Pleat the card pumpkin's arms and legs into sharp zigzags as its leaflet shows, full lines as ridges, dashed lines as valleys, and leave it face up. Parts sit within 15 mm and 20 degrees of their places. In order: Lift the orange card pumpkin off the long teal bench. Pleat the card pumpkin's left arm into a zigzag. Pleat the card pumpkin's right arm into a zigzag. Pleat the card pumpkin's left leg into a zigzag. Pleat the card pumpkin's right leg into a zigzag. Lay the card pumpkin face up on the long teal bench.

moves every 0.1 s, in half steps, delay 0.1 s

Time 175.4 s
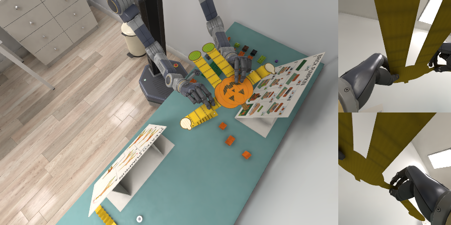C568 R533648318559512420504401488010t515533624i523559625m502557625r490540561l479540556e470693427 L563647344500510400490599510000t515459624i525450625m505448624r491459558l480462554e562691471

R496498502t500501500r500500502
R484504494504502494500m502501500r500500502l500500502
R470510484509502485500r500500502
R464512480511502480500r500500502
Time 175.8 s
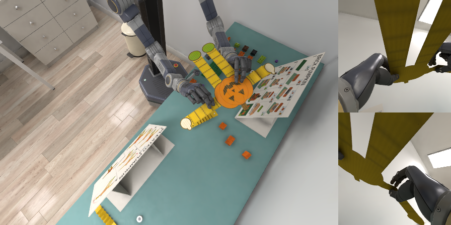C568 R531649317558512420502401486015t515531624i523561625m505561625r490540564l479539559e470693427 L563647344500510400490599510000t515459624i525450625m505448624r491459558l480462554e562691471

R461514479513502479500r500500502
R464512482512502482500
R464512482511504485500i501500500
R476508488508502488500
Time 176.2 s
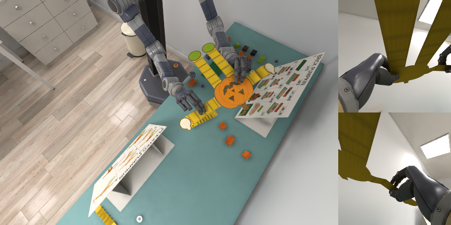C568 R524652312559511420487403478014t515532624i523561625m506561625r490540566l479539560e471693428 L563647344500510400490599510000t515459624i525450625m505448624r491459558l480462554e562691471

R488504496504502494500
R493500499501502497500
hold
hold
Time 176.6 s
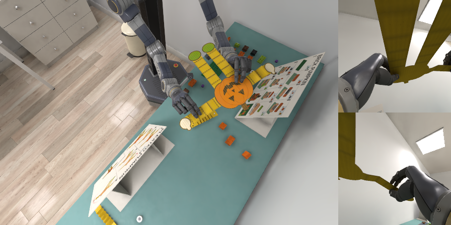C568 R520653310558511420481405474014t515532624i524561625m506561625r490540566l479539560e472693428 L563647344500510400490599510000t515459624i525450625m505448624r491459558l480462554e562691471

R498506505506500498500t500501500i500498500m500498500
R495514509511500495500t500504500i500495500m500495500
R496510506509500496500
Ri500495500m500495500
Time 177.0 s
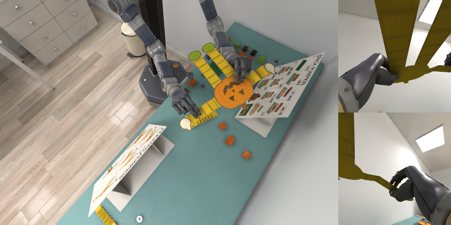C568 R520655311559513420480407470011t515533624i524559625m506559625r490540566l479539560e472693430 L563647344500510400490599510000t515459624i525450625m505448624r491459558l480462554e562691471

R499498503t500503500i500495500m500495500
Rt500503500i500495500m500495500
Ri499495500m500496500
Rt500503501
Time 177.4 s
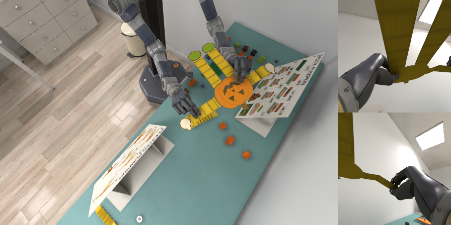C568 R520655311559514420479407469001t515537624i524553626m506553625r490540566l479539560e472693430 L563647344500510400490599510000t515459624i525450625m505448624r491459558l480462554e562691471

Rt500504499i499497499m500498499
Rt502517493i498492496m499492495r500501498l500501498
R504492505497500503500t504528486i496486493m499487492r500500497l501500497
R509486507495500509500t504530484i496485492m498486491l501500497
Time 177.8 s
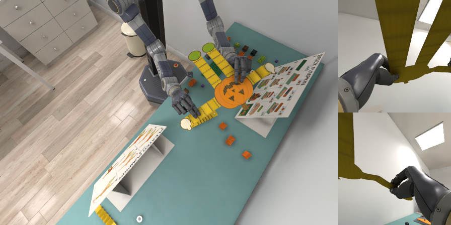C568 R520655311559514420479407469000t515539624i524551625m506551625r490540566l479539559e472693430 L563647344500510400490599510000t515459624i525450625m505448624r491459558l480462554e562691471

R512484508492498512500t504528486i496484493m500487493r500500497l501501497
R512486508489496515500t505526487i497483492m501490494r500500497l501500497
R512486508486496519500t503526486r500500497l500500498
R512486508486496523500r500500497l500500498
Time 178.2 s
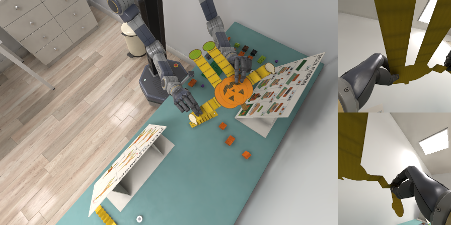C568 R523653312558514420488404474000t516542623i522551625m506548624r490540562l479540555e471694429 L563647345500510400490599510000t515459624i526450625m505448624r491459558l480462554e562691471

R512486508485494526500i495485492m498489493r500500497l500500498
R512488508483494527500
R513490510484494524500t501526486i495486493r499501498l500501498
R514492512485494521500
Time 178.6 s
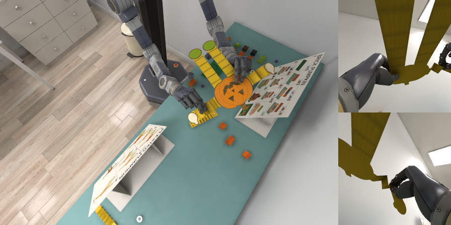C568 R526650314558516420507401486000t516543623i523550625m505548624r491540558l479540553e464695423 L563647344500510400490599510000t515459624i526450625m505448624r491459558l480462554e562691471

R511494511486496519500i497484492
R509500511489496515500t503525487i499482491m500490494r500501499l500501499
R506506510494498511500
R503510507
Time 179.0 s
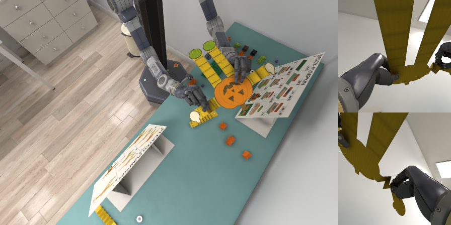C568 R528649316558516420521402496000t515543622i522550625m505548623r490541557l478541552e461695420 L563647344500510400490599510000t515459624i526450625m505448624r491459558l480462554e562691471

R500506504t501526487i496484492r500502499
R500502504500498500500
hold
Ri494488494
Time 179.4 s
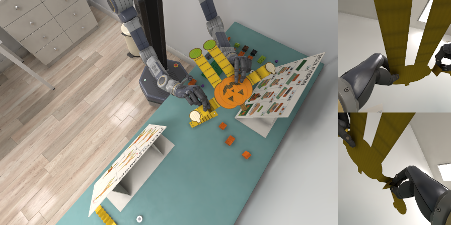C568 R529651316558516421524403497000t516543623i525549625m506548624r490543556l478542551e460696421 L563647344500510400490599510000t515459624i525450625m505448624r491459558l480462554e562691471

hold
hold
R499500503t500525487i497482491
Ri498480490
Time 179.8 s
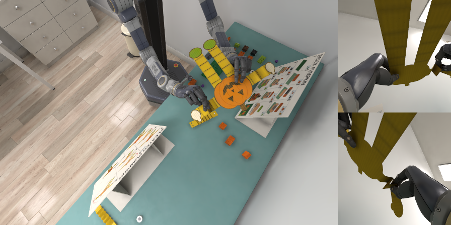C568 R529651316559516421524403497000t516543623i520552625m506548624r490543556l478542551e460696421 L563647344500510400490599510000t515459624i526450626m505448624r491459558l480462554e562691471

hold
Rt500526487i495484493m499489494
hold
hold
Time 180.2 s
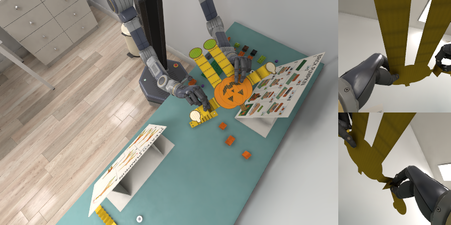C568 R529651317559516421524403497000t516543623i524549625m506548624r490543556l478542551e460696421 L563647344500510400490599510000t515459624i526450625m505448625r491459558l480462554e562691471

hold
hold
hold
R493496499505502491500t500516493i497491496m501493496
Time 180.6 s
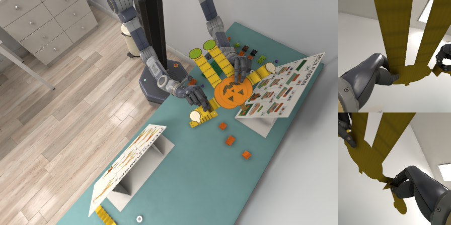C568 R529651317559516421524403497000t515543623i524549625m504548624r490543556l478542551e460696421 L563647344500510400490599510000t515459624i526450625m505448625r491459558l480462554e562691471

R489496494510504483500t500503499i499498499m500499499
R487496495513504479500t500499500i500501500m500501500
R488498496515504479500t499498500i500503500m499502500
R488502496516506476500t499497500i500505501m499503500
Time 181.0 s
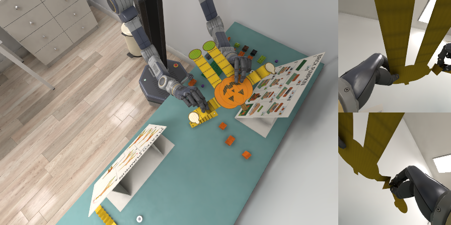C568 R527651315559516421512401489000t515541623i524551626m505549624r490543556l478542551e463695423 L563647344500510400490599510000t515459624i526450625m505448624r491459558l480462554e562691471

R488506496517506473500t500494500i501508500m499508500r500499501l500499501
R490508498519506473500t500487500i500514500m500515500r500499502l501498503
R490508496519506473500t500489501i500510500m501513501r500498506l501498505
R488510496517506473500i499506500m502507501r500499504
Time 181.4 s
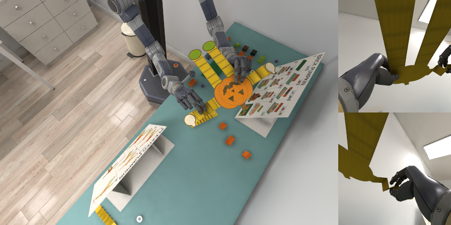C568 R525652314559515420491403476014t515532623i525561626m504560624r490542557l478540553e470694428 L563647344500510400490599510000t515459624i526450625m505448625r491459558l480462554e562691471

R485512495517506473500t500499501r500497504
R481514495515504474500t500502500r500498503l500500502e539478521
R477518492514504477500t500502500r500499503e535478516
R471522488513504479500r500500502l500500502
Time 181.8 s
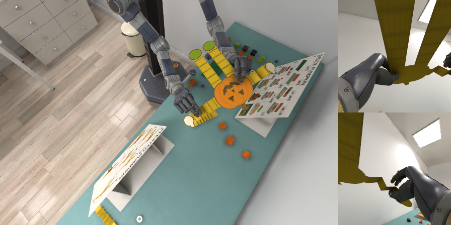C568 R522655313559513420474410466021t515528624i524565626m506564625r490539562l479539556e478691434 L563647344500510400490599510000t515459624i526450625m505448625r491459558l480462554e562691471

R468524485512504482500r500500502l500500502
R468522485511504485500r500500502
R471520488509504485500r500501501l500500502e515488500
R480514493507502491500r500501501e513488501
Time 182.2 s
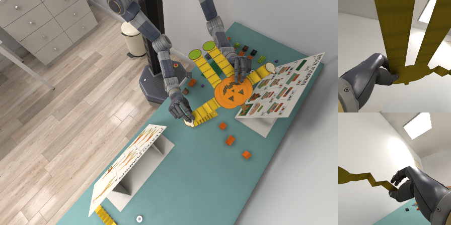C568 R515661309558512419459419458020t515529624i524565626m506564625r490539565l478539559e481689435 L563647344500510400490599510000t515459624i526450625m505448625r491459558l480462554e562691471

R491504499505500496500e506494500
R494500500e503498497
Re501498497
hold
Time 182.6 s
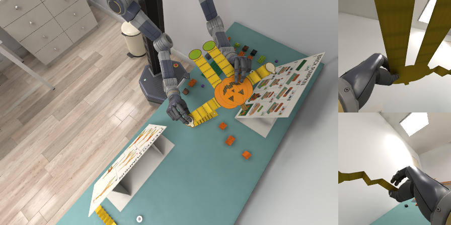C568 R513663308558513420456421456020t515529624i524565626m506564625r490540566l478539560e482688436 L563647344500510400490599510000t515459624i526450625m505448625r491459558l480462554e562691471

hold
R499500503505502496500t500504500i500495500m501496500
R500502504511504491500t500505500i500494500
R500502506515504489500i500494500m500495500
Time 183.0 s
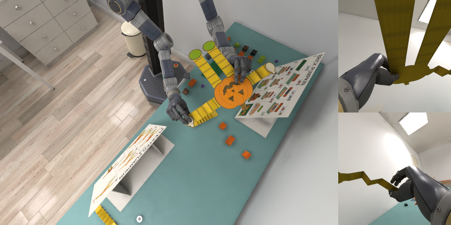C568 R513663308558514419454424454016t515531624i524562626m506562625r490540566l478539560e483687436 L563647344500510400490599510000t515459624i526450625m505448625r491459558l480462554e562691471

R499502507515504489500t500504500i500494500m500495500
R498500505t500504500i500494500m500495500
R499500503504500498500t500504500i500494500m500495500
Rt500504500i500494499m500495500
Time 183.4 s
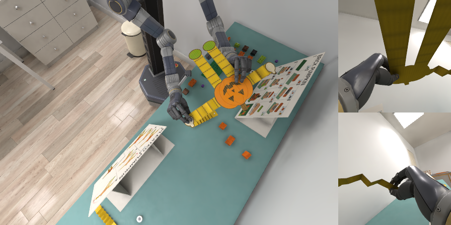C568 R514664309557517419449430449004t515536624i524555626m507556625r490540566l478539560e487684439 L563647345500510400490599510000t515459624i526450625m505448625r491459558l480462554e562691471

Rt500504500m500495500
Rt500505500
R499496503t501512496i498494498m499495497r500500499l501500499
R513490510498500501500t503524489i496489495m499490493r500500497l501500497
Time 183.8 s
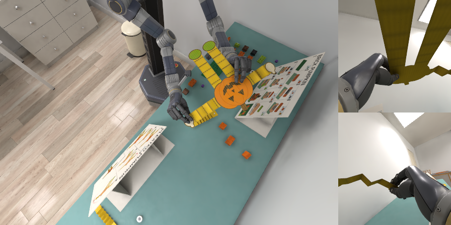C568 R514664309557518420449431449000t515538625i524551626m507552626r490540566l478539560e487684439 L563647344500510400490599510000t515459624i526450625m505448625r491459558l480462554e562691471

R526484515495500504500t505532482i495483492m498485490
R528482516493498509500t505531483r500500497
R526482515491496515500i496483492r500500497l501500497
R518482512487494521500e478522490
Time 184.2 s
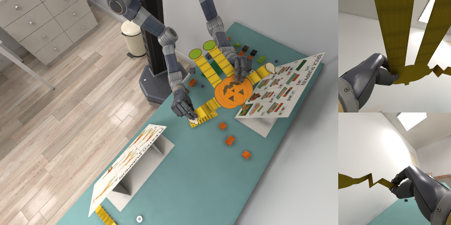C568 R519661312557517420453426451000t515541624i523551625m507552624r490540563l479539557e489682441 L563647345500510400490599510000t515459624i526450625m505448624r491459558l480462554e562691471

R512482508484494524500r500500497e466530482
R509486505483494527500r500500497l500500498
R509486505481492527500
R509486505481492527500i494485493r499501497l500500498
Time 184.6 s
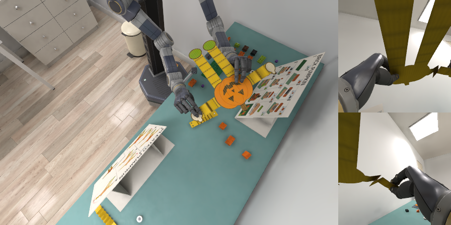C568 R522657313557518420471414459000t515541624i525549625m507552624r491540559l479539554e483687438 L563647344500510400490599510000t515459624i526450625m505448625r491459558l480462554e562691471

R509486505481492527500
R507486506481492527500
R506486504483492527500t505531484i495484492r500501499l500501499
R506486504483492527500
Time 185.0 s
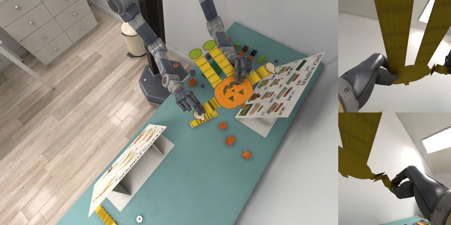C568 R524655314558519421492405471000t515541624i523550625m507552624r490540557l479540552e474693432 L563647344500510400490599510000t515459624i526450625m505448625r491459558l480462554e562691471

R507488506481492527500
R507488506481494527500r500502499l500501499
R509486507481494527500e465504467
R510488509483492527500e466502466
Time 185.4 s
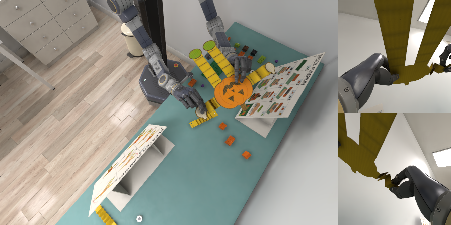C568 R526652315557520421513402484000t515541624i524549625m507552624r490542556l478541551e466695425 L563647344500510400490599510000t515459624i526450625m505448625r491459558l480462554e562691471

R510492509483492527500
R513490510483492527500
R513494510485494526500
R513498510487494521500
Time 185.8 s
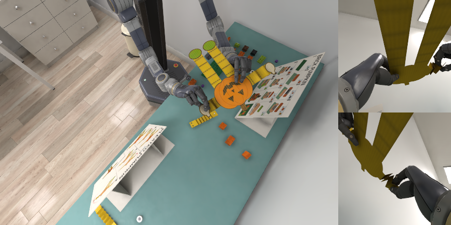C568 R529651316557522421534406498000t515541624i524549625m507552624r490543556l478541551e460695420 L563647344500510400490599510000t515459624i526450625m505448625r491459558l480462554e562691471

R512500512488494518500
R512504512489496515500
R508508510492498512500
R505506507
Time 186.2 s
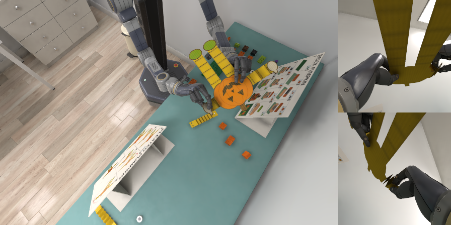C568 R532652318557523421546411508000t515541624i524549625m507552624r490543556l478541551e458695417 L563647344500510400490599510000t515459624i525450625m505447625r491459558l480462554e562691471

R500502504
hold
hold
hold
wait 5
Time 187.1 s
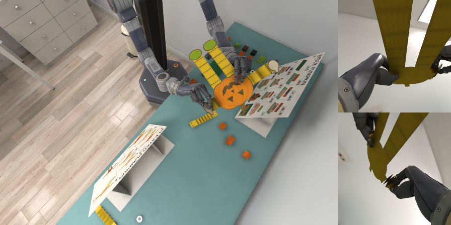C568 R532653319557523421547412508000t515541624i524549625m507552624r490543556l478541551e458695417 L563647344500510400490599510000t514459624i525451625m505446625r491459558l480462554e562691471

hold
hold
hold
Rt506532484i495485493m497485492l500501500
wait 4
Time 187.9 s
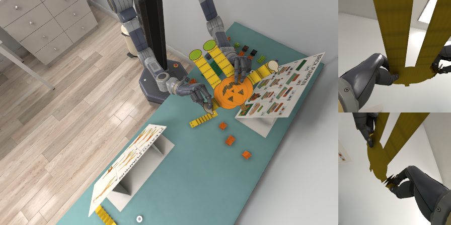C568 R532653319557523421547412508000t515541624i523550625m508551625r490543556l478542551e458695417 L563647344500510400490599510000t514459624i525451625m505447625r491459558l480462554e562691471

hold
hold
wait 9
R490498498508504488500t503517494i498492497m498492496
R481498491515506474500t499500500i500499500m500499500
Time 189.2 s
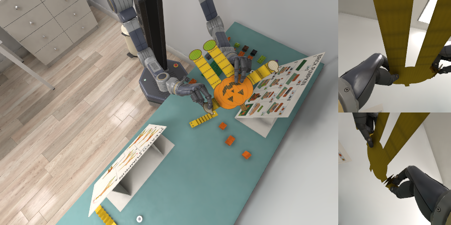C568 R532653318557523421546412508000t515541624i523550625m508551625r490543556l478542551e458695417 L563647344500510400490599510000t514459624i525450625m505447625r491459558l480462554e562691471

R478498488518508471500t500499500i500501500m500501500
R478500490520508470500t500498500i500505501m501503500
R476502488520508470500t500498499i500504499m500504499
R476504488518508471500t501493500i500512500m500509500r500499502l500499501
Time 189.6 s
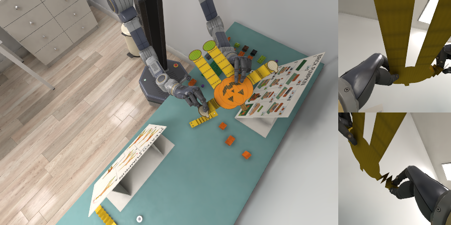C568 R527653316558522421525404492000t514537625i523551626m508554625r490543556l478542551e460696421 L563647344500510400490599510000t514459624i525450625m505447625r491459558l480462554e562691471

R473508487518508471500t501484500i500521500m499516500r500497503l501498505
R470512491518508471500t500481500i500518500m499518500r500498506l500499503
R466512497517508473500t500487500i501514500m499514500r500499504l501498505
R464508506515506479500l501499504
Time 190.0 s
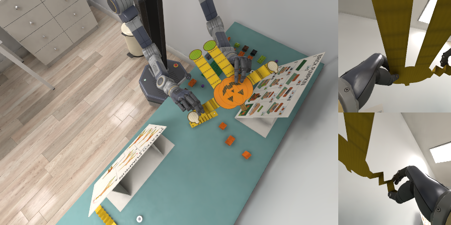C568 R522655313558520421503403477034t515521624i523571626m507571625r490540560l478541555e465696426 L563647344500510400490599510000t514459624i525450625m505447625r491459558l480462554e562691471

R460502523509504485500r500501504
R459496537505502491500l500500502
R465490545502498495500r500500502l500500502
R471486549499494498500r500500502
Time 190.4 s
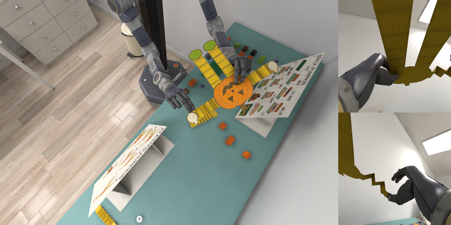C568 R514656317558520421493405471042t515518625i524575626m507575625r490541564l479539558e462699432 L563647344500510400490599510000t514459624i525450625m505447625r491459558l480462554e562691471

R488484548497486499500r500499501e438520502
R503482544497478497500e444512491
R519482540497472497500e462504486
R530480540497466497500e480498482
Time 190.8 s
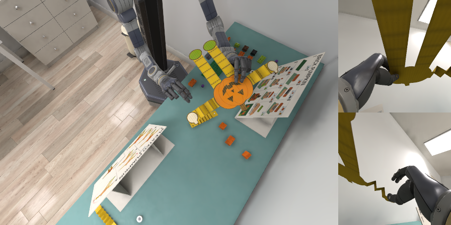C568 R512652328568517429495404472042t515518625i524575626m507575625r490540566l479539560e449704434 L563647344500510400490599510000t514459624i525450625m505447625r491459558l480462554e562691471

R535482537494464496500e492496480
R534480536494464496500
R534480534494466496500
R530482531497470497500
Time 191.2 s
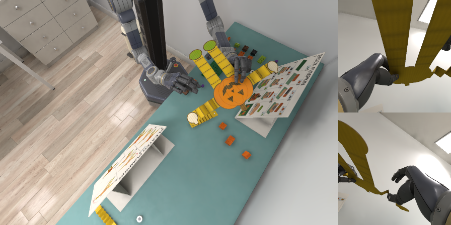C568 R520649336583514446499403474042t515518625i524575626m507575625r490540566l479539560e446703430 L563647344500510400490599510000t514459624i525450625m505447625r491459558l480462554e562691471

R520488522497480497500
R509494511499490498500
R502498506500496500500
hold
